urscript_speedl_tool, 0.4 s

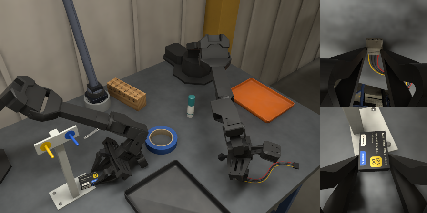R -198 761 542, -69 65 -32, -42 0 91, 39. L 252 762 546, 29 96 -6, 33 -4 94, 22. Camera 777, 0 66 75, 100 0 0

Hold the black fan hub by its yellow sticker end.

speedl(in_tool([0.000, 0.000, 0.000, 0.00, 0.00, 0.00]), a=5) # right
rq_move(143) # right
speedl(in_tool([0.114, 0.053, -0.047, -0.13, 0.02, -0.38]), a=5) # left
rq_move(208) # left
